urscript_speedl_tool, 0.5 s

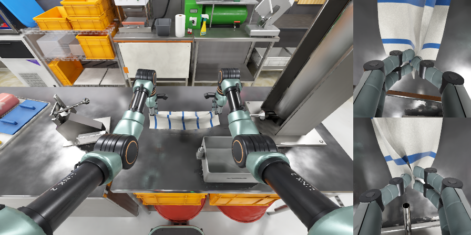R 214 579 547, 0 99 11, -2 -11 99, 0, tips 0 -10 147, 12 8 148, -12 7 148. L -123 582 538, 0 99 10, 2 10 -99, 0, tips 0 8 146, 12 -4 147, -12 -5 146. Base. Head 0 49. Camera 662, 0 76 65, 100 0 0

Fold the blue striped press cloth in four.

speedl(in_tool([0.001, 0.137, -0.080, -0.53, 0.01, 0.00]), a=5) # right
rq_move(255) # right
set_thumb([0.000, 0.000, 0.000]) # right
set_index([0.000, 0.000, 0.000]) # right
set_middle([0.000, 0.000, 0.000]) # right
speedl(in_tool([0.001, -0.142, -0.081, 0.54, -0.01, 0.00]), a=5) # left
rq_move(255) # left
set_thumb([0.000, 0.000, 0.000]) # left
set_index([0.000, 0.000, 0.000]) # left
set_middle([0.000, 0.000, 0.000]) # left
set_base([0.000, 0.000, 0.000])
set_head([0.00, 0.00])
